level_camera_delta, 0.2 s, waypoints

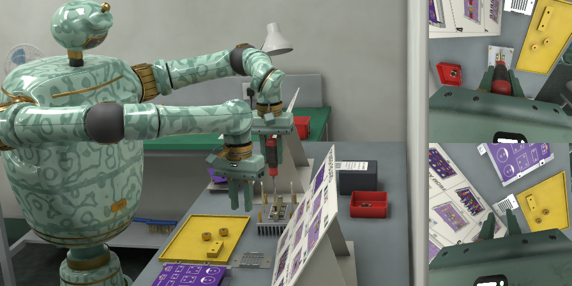R 15 580 1419, -1 100 0, -86 -1 50, 25. L 108 540 1622, 1 100 3, -95 0 31, 29. Base. Camera 754, -2 29 96, 100 8 0

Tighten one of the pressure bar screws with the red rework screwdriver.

R500500500500500500500 L500499500500439500491 B500500500
